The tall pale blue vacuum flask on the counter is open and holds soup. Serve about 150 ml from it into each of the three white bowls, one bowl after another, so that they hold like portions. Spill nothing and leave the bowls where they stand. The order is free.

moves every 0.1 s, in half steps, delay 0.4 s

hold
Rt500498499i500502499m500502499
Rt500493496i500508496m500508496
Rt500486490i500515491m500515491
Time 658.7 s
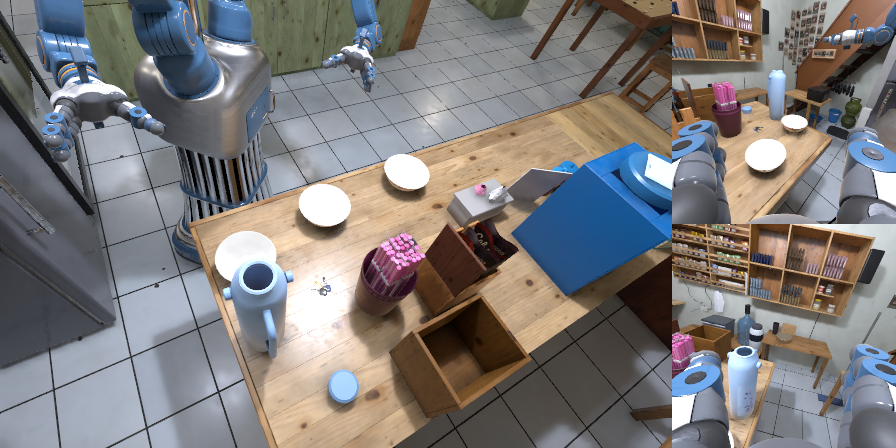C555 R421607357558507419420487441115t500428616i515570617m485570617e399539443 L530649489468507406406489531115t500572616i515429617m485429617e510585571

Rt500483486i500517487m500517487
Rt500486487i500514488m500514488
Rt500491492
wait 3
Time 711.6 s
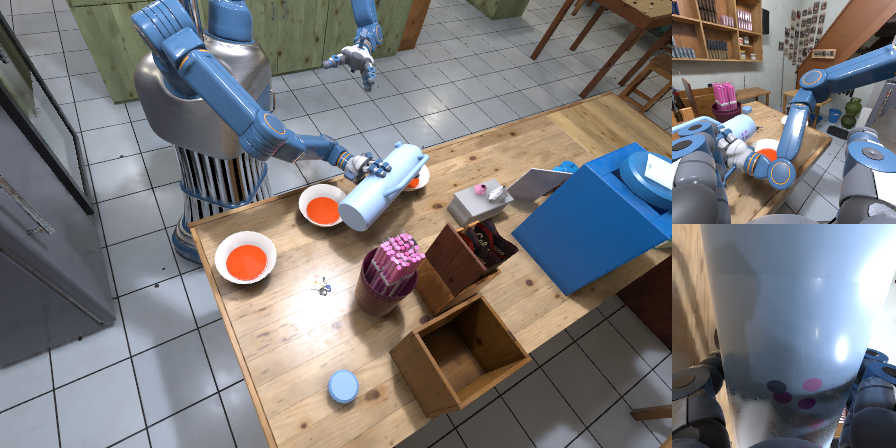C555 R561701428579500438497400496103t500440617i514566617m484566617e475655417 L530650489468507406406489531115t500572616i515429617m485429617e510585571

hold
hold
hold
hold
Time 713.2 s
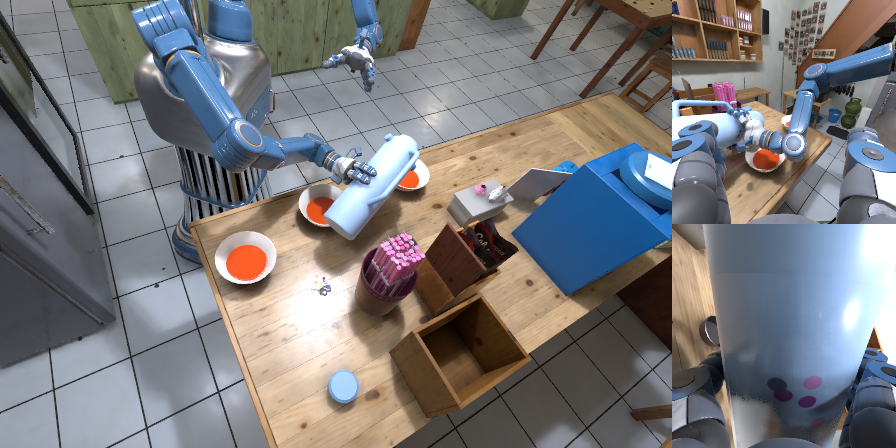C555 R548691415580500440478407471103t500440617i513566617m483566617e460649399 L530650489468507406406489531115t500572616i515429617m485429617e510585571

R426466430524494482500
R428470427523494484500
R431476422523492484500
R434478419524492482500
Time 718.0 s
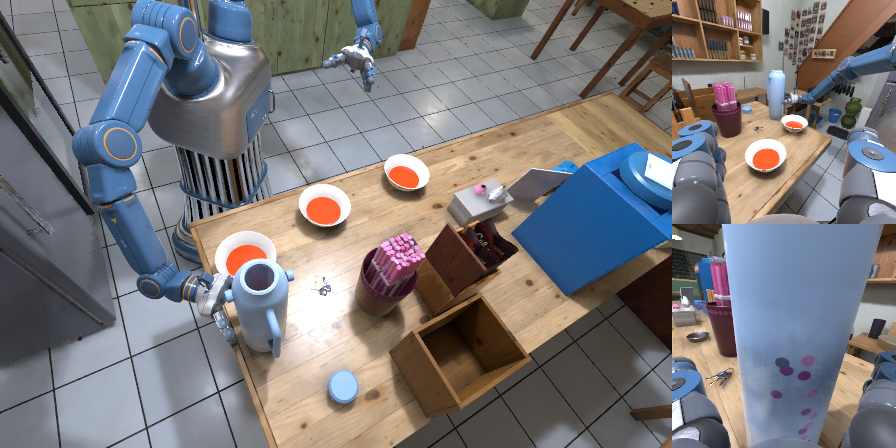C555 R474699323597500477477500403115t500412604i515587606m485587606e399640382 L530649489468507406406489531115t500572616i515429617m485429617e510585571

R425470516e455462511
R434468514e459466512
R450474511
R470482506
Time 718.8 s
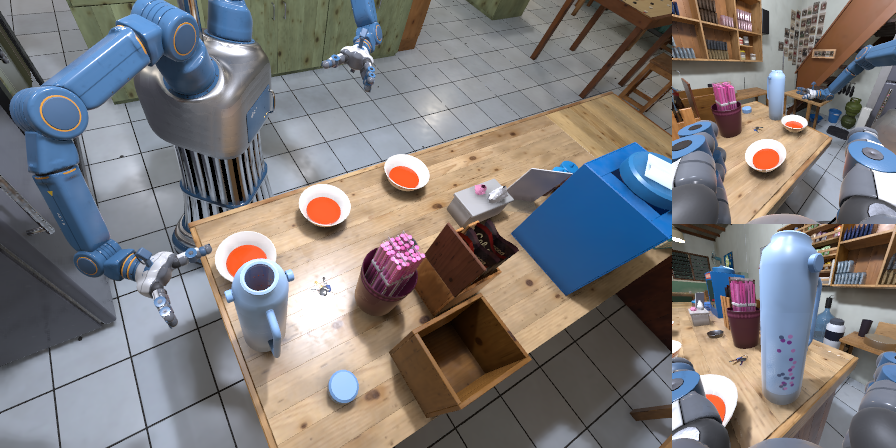C555 R443689330597500477477500403115t500411603i515588605m485588605e378626386 L530649489468507406406489531115t500572616i515429617m485429617e510585571

hold
hold
hold
R500502500
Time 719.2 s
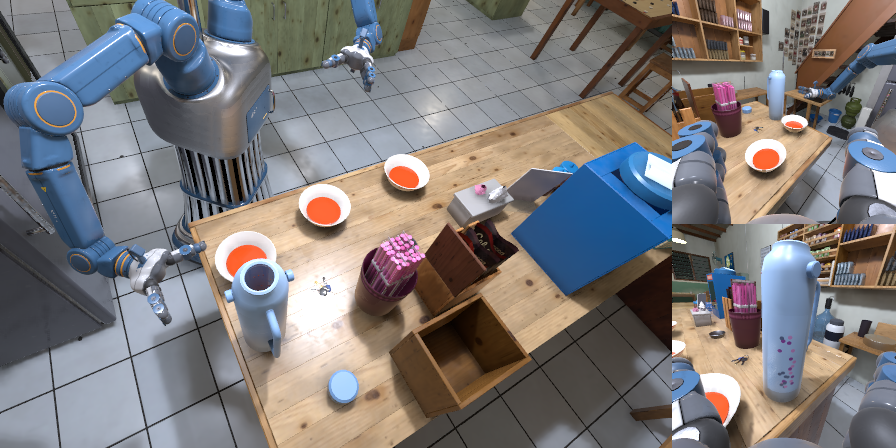C555 R441688331597500477477500403115t500411603i515588605m485588605e377624386 L530649489468507406406489531115t500572616i515429617m485429617e510585571

hold
hold
hold
hold
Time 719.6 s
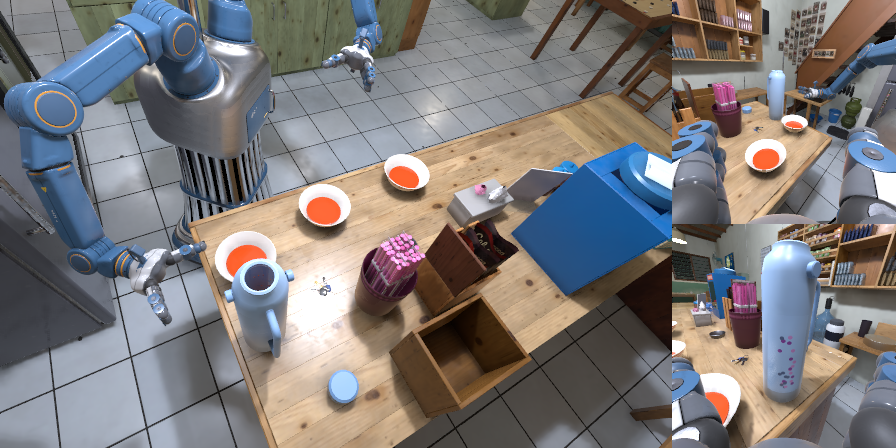C555 R441688331597500477477500403115t500411603i515588605m485588605e377624386 L530649489468507406406489531115t500572616i515429617m485429617e510585571

hold
hold
hold
hold
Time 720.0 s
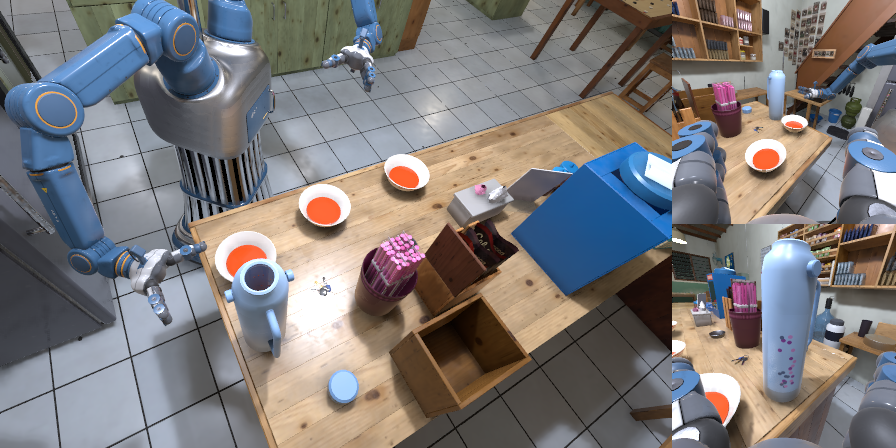C555 R441688331597500477477500403115t500411603i515588605m485588605e377625386 L530649489468507406406489531115t500572616i515429617m485429617e510585571

hold
hold
hold
hold
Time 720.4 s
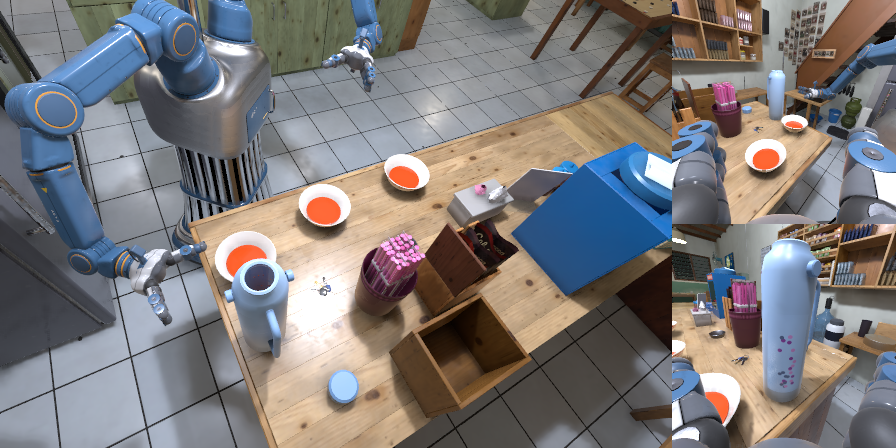C555 R441688331597500477477500403115t500411603i515588605m485588605e377625386 L530649489468507406406489531115t500572616i515429617m485429617e510585571

hold
hold
hold
hold
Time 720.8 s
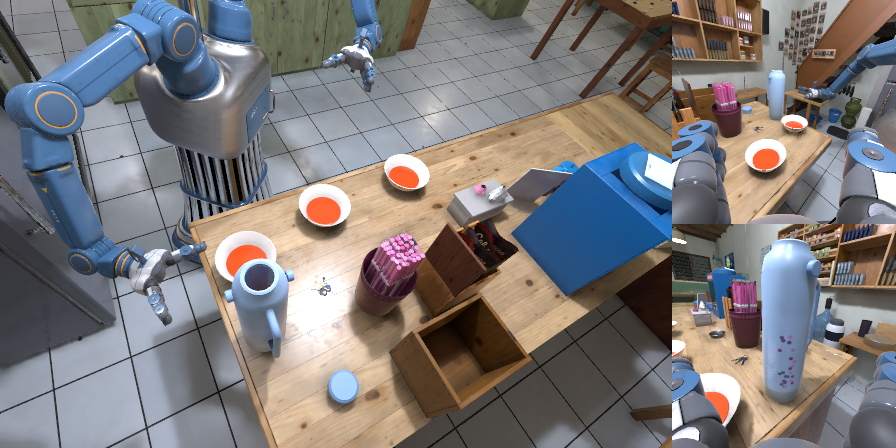C555 R441688331597500477477500403115t500411603i515588605m485588605e377625386 L530649489468507406406489531115t500572616i515429617m485429617e510585571

hold
hold
hold
hold
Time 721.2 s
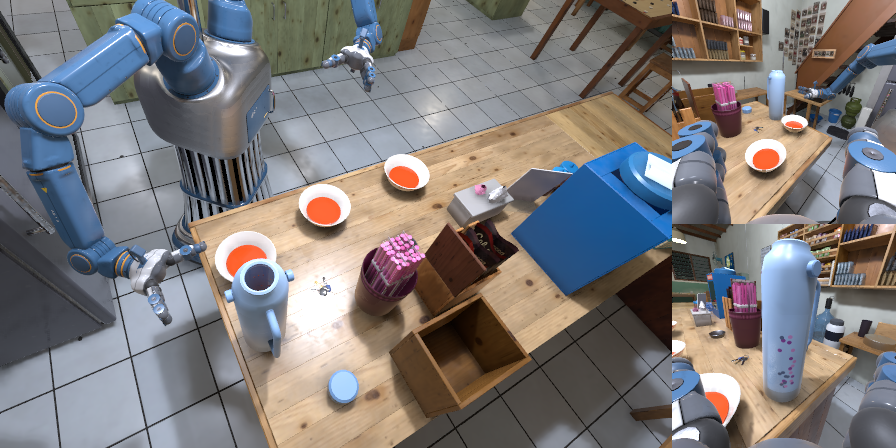C555 R441688331597500477477500403115t500411603i515588605m485588605e377625386 L530649489468507406406489531115t500572616i515429617m485429617e510585571

done
